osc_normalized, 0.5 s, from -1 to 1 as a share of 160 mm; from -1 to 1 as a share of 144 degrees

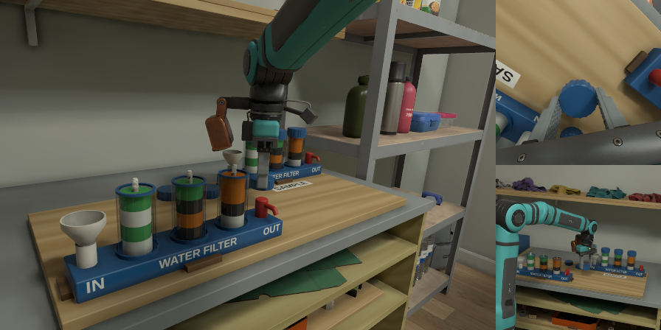R 583 -280 78, 0 0 -100, -71 71 -1, 48. Camera 144 185 267, 70 -67 -25, -68 -73 5

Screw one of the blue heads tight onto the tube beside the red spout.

[-0.230, 0.435, 0.451, -0.001, 0.000, 0.106, 0.26]
